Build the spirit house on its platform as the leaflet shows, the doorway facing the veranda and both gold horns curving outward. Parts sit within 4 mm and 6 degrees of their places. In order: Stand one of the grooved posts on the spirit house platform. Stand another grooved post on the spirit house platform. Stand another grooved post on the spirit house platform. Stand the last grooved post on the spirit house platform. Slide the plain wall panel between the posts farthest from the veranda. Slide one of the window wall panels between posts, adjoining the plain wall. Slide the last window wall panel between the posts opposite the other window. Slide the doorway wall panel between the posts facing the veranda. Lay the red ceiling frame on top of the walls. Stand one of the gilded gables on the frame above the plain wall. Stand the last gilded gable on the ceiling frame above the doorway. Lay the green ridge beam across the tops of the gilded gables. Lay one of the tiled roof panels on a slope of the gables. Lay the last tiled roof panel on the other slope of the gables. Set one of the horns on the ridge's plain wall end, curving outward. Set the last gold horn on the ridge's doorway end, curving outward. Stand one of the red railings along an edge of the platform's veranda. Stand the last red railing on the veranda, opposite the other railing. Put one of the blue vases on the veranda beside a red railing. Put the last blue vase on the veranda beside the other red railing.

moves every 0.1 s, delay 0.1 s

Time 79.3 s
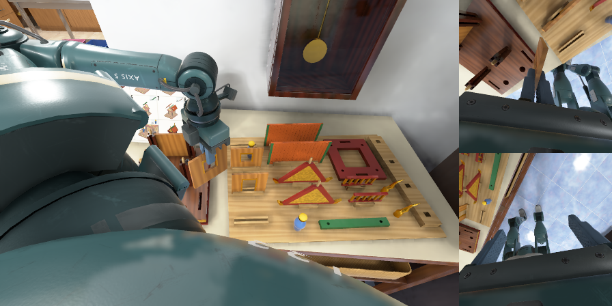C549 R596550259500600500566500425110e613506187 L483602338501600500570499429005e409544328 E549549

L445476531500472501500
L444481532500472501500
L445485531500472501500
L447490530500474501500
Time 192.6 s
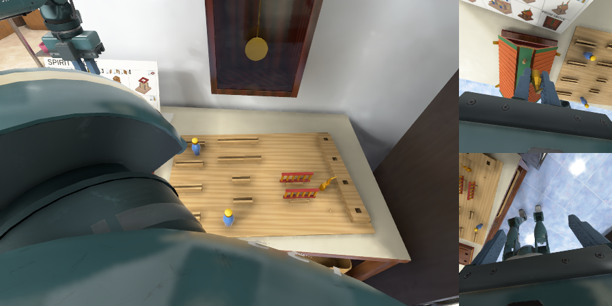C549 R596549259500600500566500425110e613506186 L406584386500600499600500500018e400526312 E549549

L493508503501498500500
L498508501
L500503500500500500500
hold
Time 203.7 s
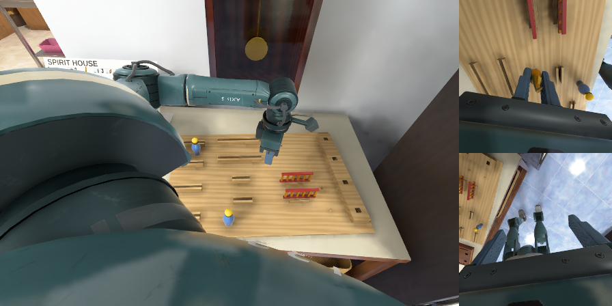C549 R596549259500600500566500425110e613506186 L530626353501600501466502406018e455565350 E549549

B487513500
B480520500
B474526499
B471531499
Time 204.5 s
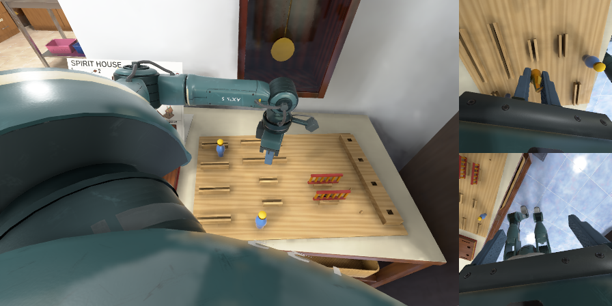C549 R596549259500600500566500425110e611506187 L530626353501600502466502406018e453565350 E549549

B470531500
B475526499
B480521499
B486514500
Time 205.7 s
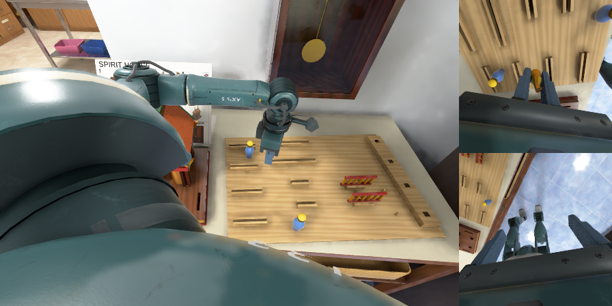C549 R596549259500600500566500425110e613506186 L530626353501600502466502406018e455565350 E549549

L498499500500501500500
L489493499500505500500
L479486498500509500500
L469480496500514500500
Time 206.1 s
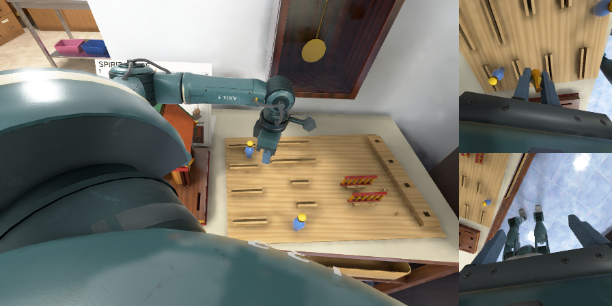C549 R596549259500600500566500425110e613506186 L525623353501600502460502409018e450563350 E549549

L461475495499517500500
L454471495499521500500
L449468495500523501500
L446465494500524501500
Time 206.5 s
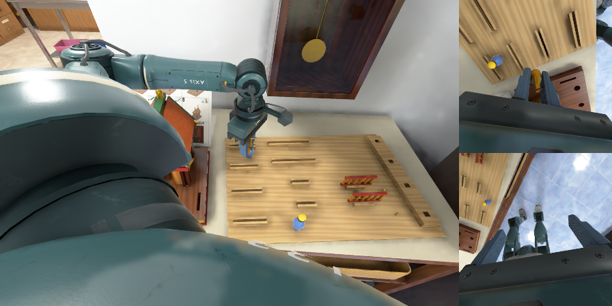C549 R596549259500600500566500425110e613506186 L507611350501600501435502424018e432551346 E549549

L445464494500525501500
L445465494499525501500
L445465494499525501500
L446465495500524500500e460462449
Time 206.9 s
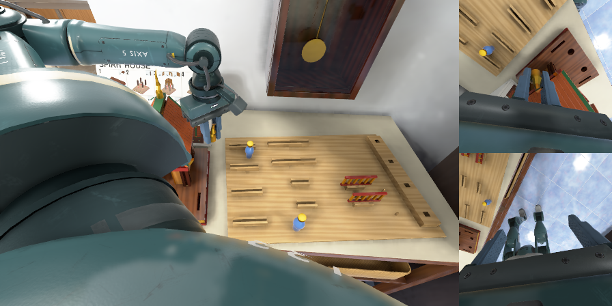C549 R596549259500600500566500425110e613506186 L484597347500600500413501451018e412532331 E549549

L448467495500523500500
L452471495500521501500
L457476495500519501500
L463482496500516501500
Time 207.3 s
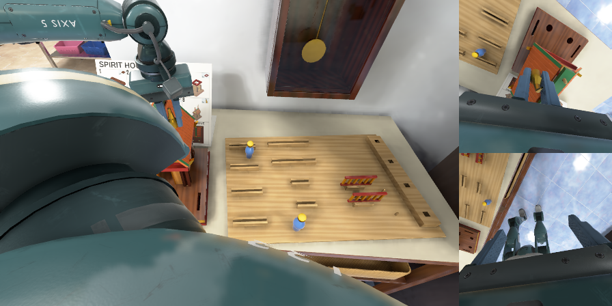C549 R596549259500600500566500425110e613506186 L464585345500600501402501480018e399521309 E549549

L468487497500513501500
L475495498500510501500
L481502499499508500500
L489509499500505500500
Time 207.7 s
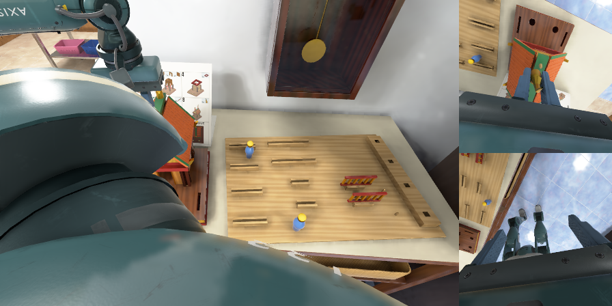C549 R596549259500600500566500425110e613506187 L454582344500600500400500496018e396519297 E549549

L496513500
L499510500500501501500
L500505500
L500501500500500500500
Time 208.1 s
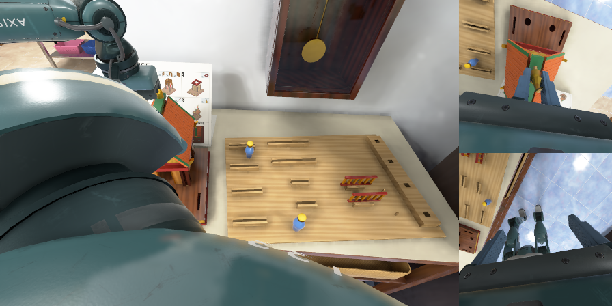C549 R596549259500600500566500425110e613506186 L452586344500600500400500498018e396519297 E549549

hold
hold
L501502500500499500500
L501505501500498499500
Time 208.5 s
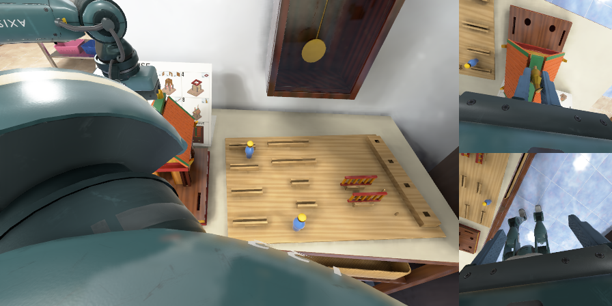C549 R596549259500600500566500425110e613506186 L452586344500600500400500497018e396519297 E549549

L500506501499498499500
L499506501499498500500
L500506500500499500500
L501506500
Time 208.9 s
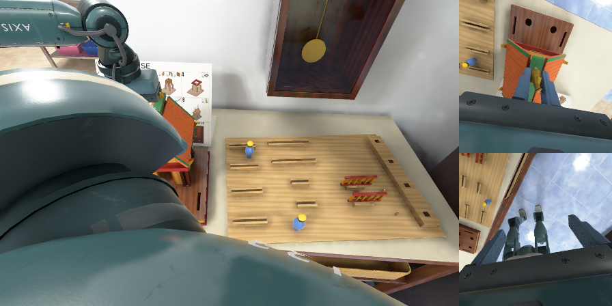C549 R596549259500600500566500425110e613506186 L452589344501600499400501495018e396519298 E549549

L500506500
L500506499
L500506500e499504501
L500506500
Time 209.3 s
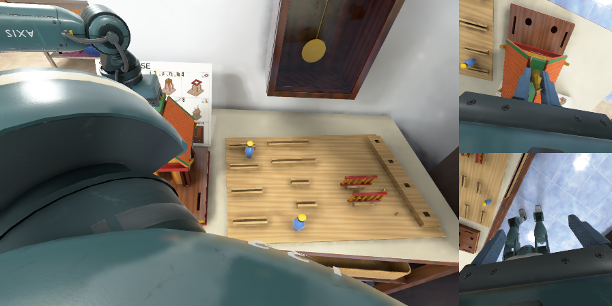C549 R596549259500600500566500425110e613506186 L453591344501600500400501495018e396520298 E549549

L500506500
L500505500
L500503500
hold
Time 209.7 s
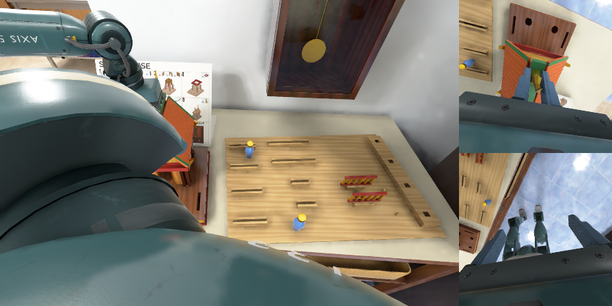C549 R596549259500600500566500425110e613506187 L453593344501600500400501495018e396520299 E549549

hold
L500500500
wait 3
L500500500500500500514
hold
hold
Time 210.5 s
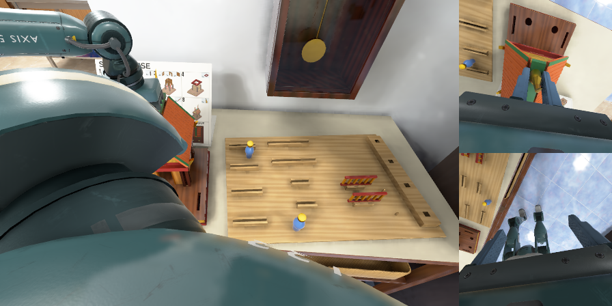C549 R596549259500600500566500425110e613506186 L453593344501600499400501495030e396520298 E549549

hold
L500497500
L500489500
L500479500
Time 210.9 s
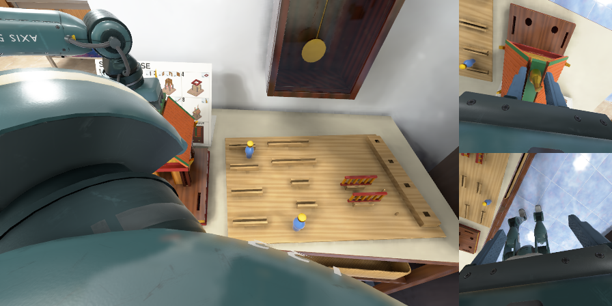C549 R596549259500600500566500425110e613506186 L453591344501600500400501495032e396520298 E549549

L500468500
L500461500500499500496
L501458500499497500500
L506460500499495500500
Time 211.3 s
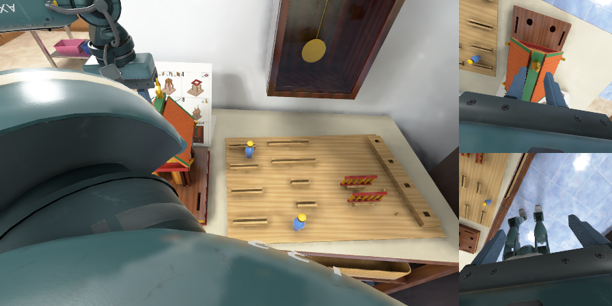C549 R596549259500600500566500425110e613506187 L453576344500600500400500493028e395519296 E549549

L514465499498493499500
L523471498498491499500
L534478497497489500500
L545485496497488500500
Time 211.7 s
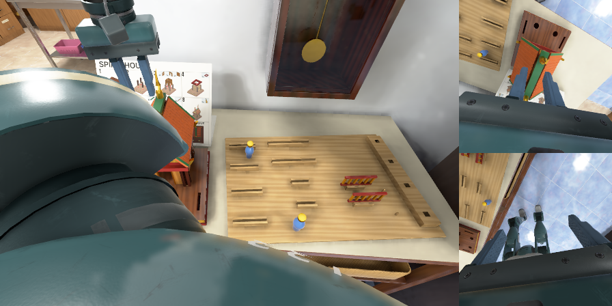C549 R596549259500600500566500425110e613506187 L462563343501600498402500481028e399517304 E549549

L555492496497486499500
L553496496497487498500
L537499496498490499500
L521500498499494499500
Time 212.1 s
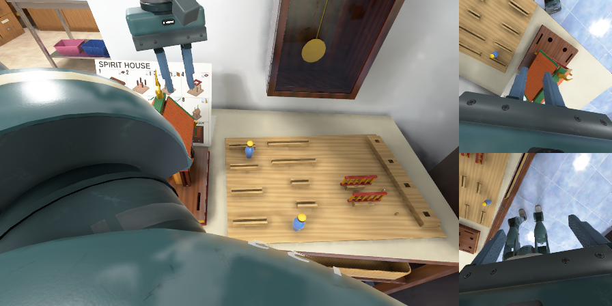C549 R596549259500600500566500425110e613506186 L481561342502600495407500464028e409522325 E549549

L514501498499496499500
L514501499499497499500
L515501499499497500500
L514501499499496500500e520534525
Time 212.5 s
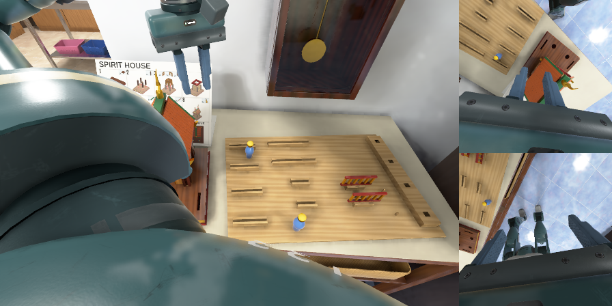C549 R596549259500600500566500425110e613506186 L487561341503600494409500459028e415529333 E549549

L513501499499496500500e524543526
Re500500500 L514501499499497499500e525533521
Re500501501 L516501498500497500500e522516516
L532502497500493500500e537514523
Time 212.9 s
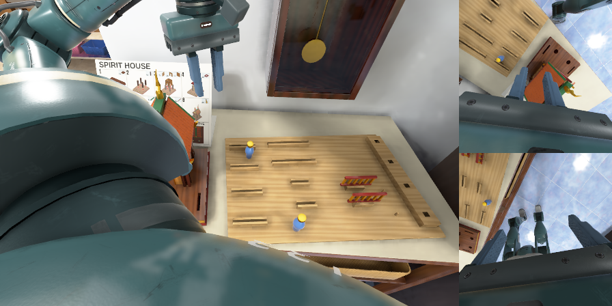C549 R596549259500600500566500425110e613506186 L493561341504600493411501454028e424541342 E549549

L552505495498487500500e555515529
L564511495497484499500e559510526
L564516495498484498500e550500518
L561523495498484498500e542494512
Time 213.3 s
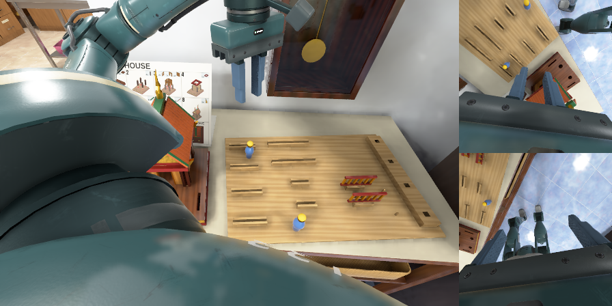C549 R596549259500600500566500424110e613506186 L516565339507599491422500437028e447545352 E549549

L558528495498483498500e541498508
L556535496498483497500
L553542496498483497500
L550544497498483497500
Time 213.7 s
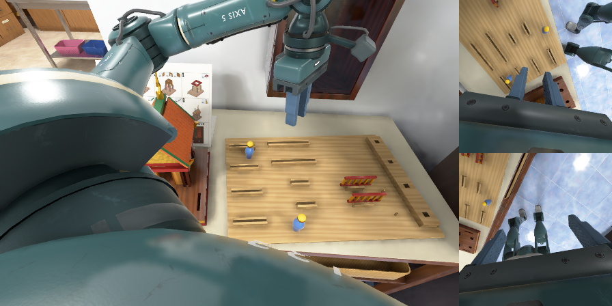C549 R596550259500600500566500425110e613506186 L540580337511599491439499420028e464548355 E549549

L549545497499483497500
L548546497499483496500
L548547497499483496500
L548547498499483496500
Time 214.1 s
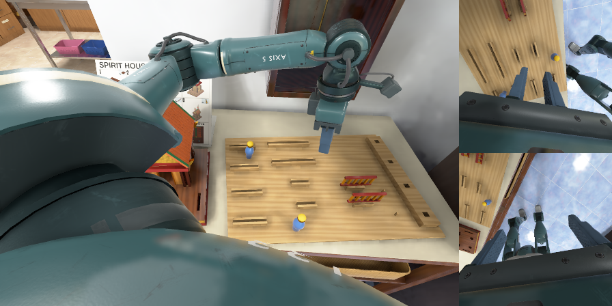C549 R596550259500600500566500425110e613506187 L560598336516598493460500408028e479557353 E549549

L548548497499483496500
L547547498499483497500
L545546498499484497500
L540544498500485496500
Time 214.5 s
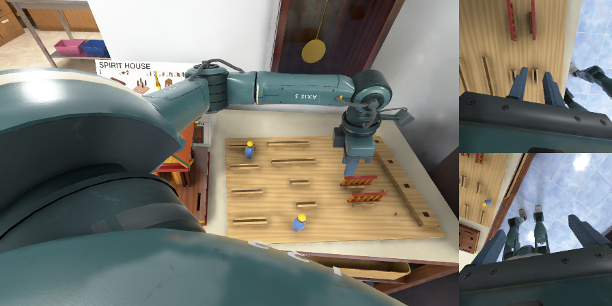C549 R596550259500600500566500425110e613506186 L580617335521598496483499401028e495566346 E549549

L535541499500486496500
L529536500500488497500
L522532500500490498500
L514527501500493498500
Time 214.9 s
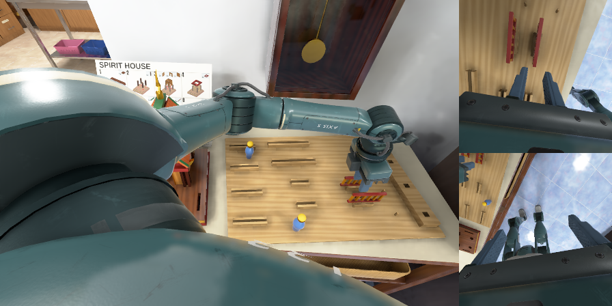C549 R596550259500600500566500425110e613506187 L593632334524597500500500400028e505572338 E549549

L508523501
L504515501500498499500
hold
hold
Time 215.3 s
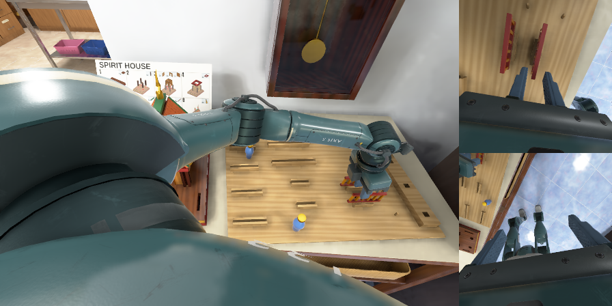C549 R596550259500600500566500425110e613506186 L595639335526597501504500400028e507574335 E549549

hold
L501508500500501500500
L503517500501501499500
L505524500
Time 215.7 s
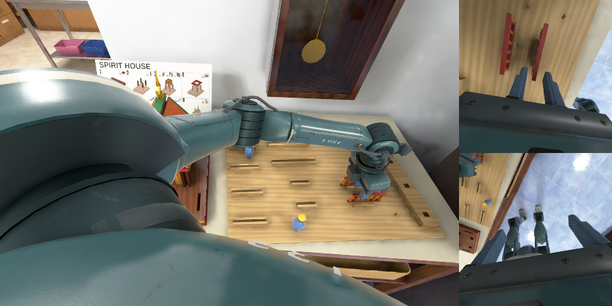C549 R596550259500600500566500425110e613506186 L596642335526596501503500400028e508576334 E549549

L506526500
L507523500500500500500
L505518500500500500472
L503510501
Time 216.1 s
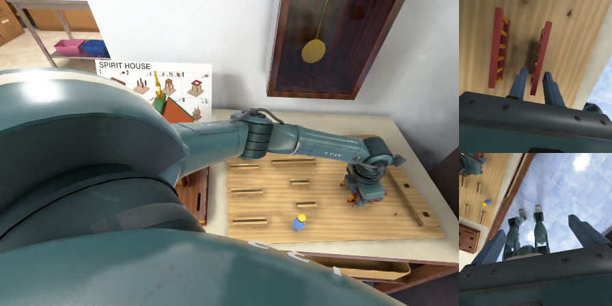C549 R596550259500600500566500425110e613506186 L598651335526596501503500400027e512579329 E549549

L501505500
hold
hold
hold
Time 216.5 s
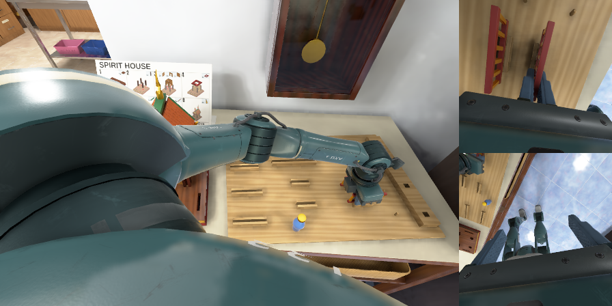C549 R596550259500600500566500425110e613506186 L599653335526596501503501400007e513579328 E549549

hold
L500492500
L500483500
L501471501
L500463500
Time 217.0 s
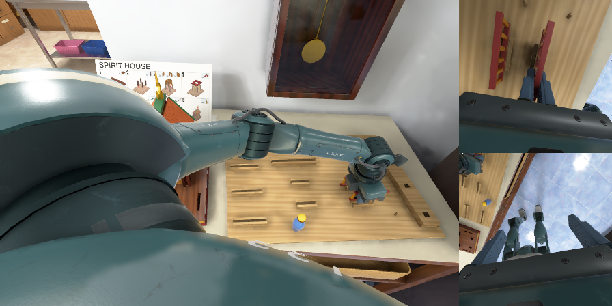C549 R596550259500600500566500425110e613506186 L599646335527596502503501400007e511577331 E549549

L501452500
L500445500
L500438500
L500434500
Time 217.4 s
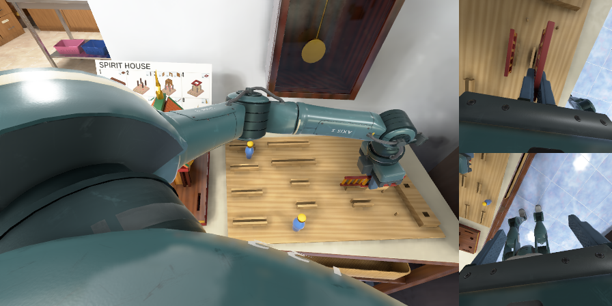C549 R596550259500600500566500425110e613506186 L599624335527596502503501400007e509568337 E549549

L501432500
L501434500
L500440500
L500446500
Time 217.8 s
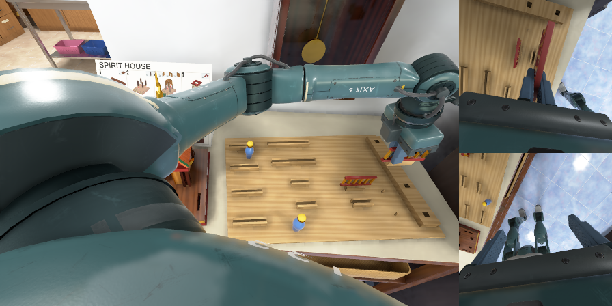C549 R596550259500600500566500425110e613506186 L599597335527596502503501400007e511556341 E549549

L500454500
L500463499
L500479499
L500493500
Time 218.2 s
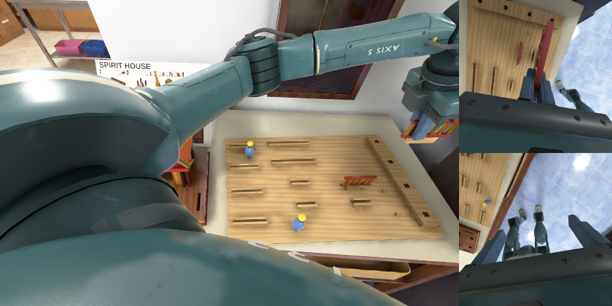C549 R596550259500600500566500425110e613506187 L599581335526596502503501400007e513548341 E549549

hold
hold
B500500501
B500499508
B501498520
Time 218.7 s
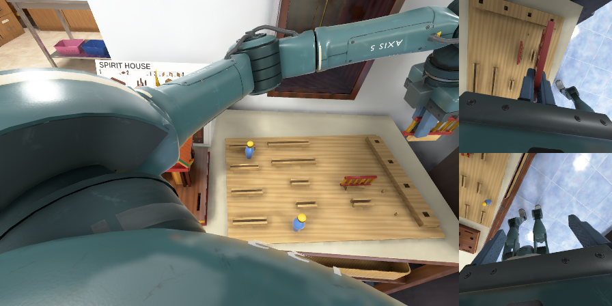C549 R596550259500600500566500425110e613506187 L599581335526596502503501400007e512548341 E549549

L500500500 B502497536
B502496550
B502496561
B503495569
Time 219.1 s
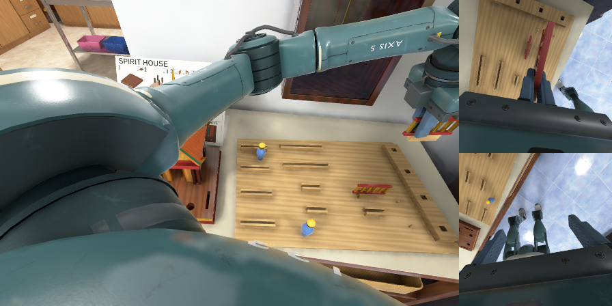C549 R596550259500600500566500425110e614506189 L599581335526596502503501400007e510548341 E549549

B503494574
B503494576
B503494574
B503495569
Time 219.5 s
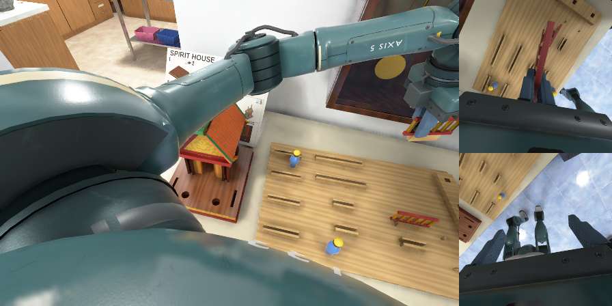C549 R596550259500600500566500425110e614506190 L599581335527596502503501400007e510548341 E549549

B503496560
B502496549
B501497536
B500498522
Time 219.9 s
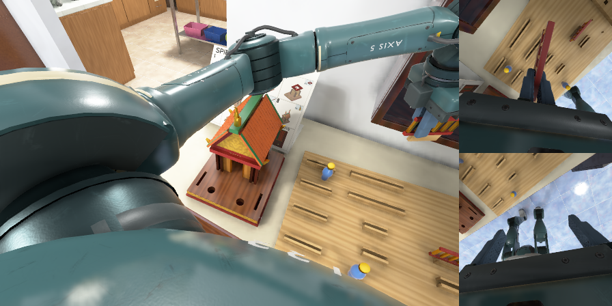C549 R596550259500600500566500425110e614506187 L599581335527596501503500400007e512548341 E549549

B500499510
B500499511
B500498524
B500497541
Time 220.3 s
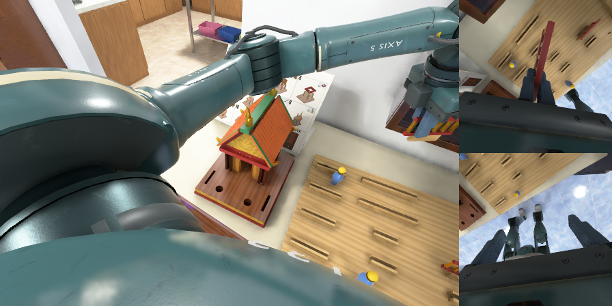C549 R596550259500600500566500425110e614506188 L599581335526596502503501400007e511548341 E549549

B500495554
B500494564
B500494572
B500494576
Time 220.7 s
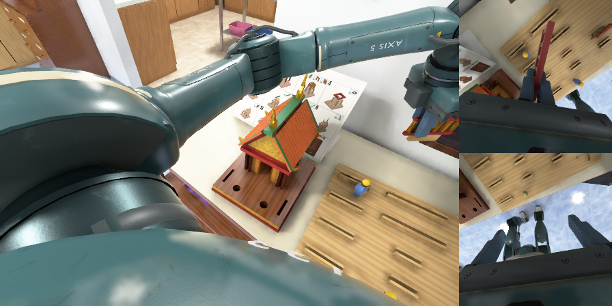C549 R596550259500600500566500425110e614506190 L599581335527596502503501400007e510548341 E549549

B500493576
B500493573
B500494567
B499495557
